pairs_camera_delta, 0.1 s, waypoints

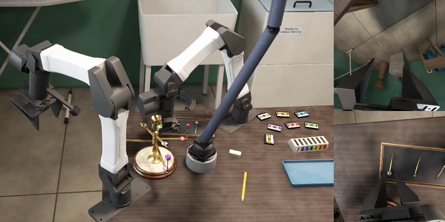R -27 46 1472, -9 68 73, 96 -12 23, 25. L -372 30 1255, -28 64 72, -57 49 -66, 75. Camera 946, 4 -80 -59

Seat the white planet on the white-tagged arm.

R: position x=-1 y=+8 z=+2 rotation rx=-0.4 ry=+0.0 rz=+0.2 | L: position x=+0 y=-1 z=+0 rotation rx=-0.2 ry=+0.1 rz=+0.1
